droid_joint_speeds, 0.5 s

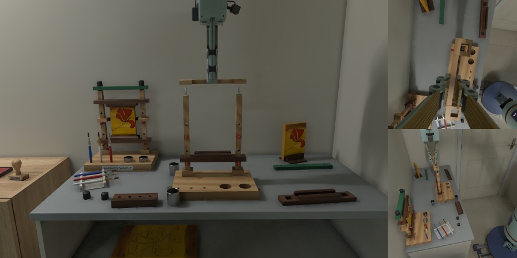R joints -9 31 76 0 73 59, 855 133 361, 0 0 -100, -76 -65 0, 12. Torso joints 31. Base. Camera 133 -440 402, 72 65 -23, 67 -74 -2

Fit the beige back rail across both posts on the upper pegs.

[0.00, 0.01, 0.05, 0.00, -0.06, 0.00, 1.00, 0.000, 0.000, 0.000, 0.000]
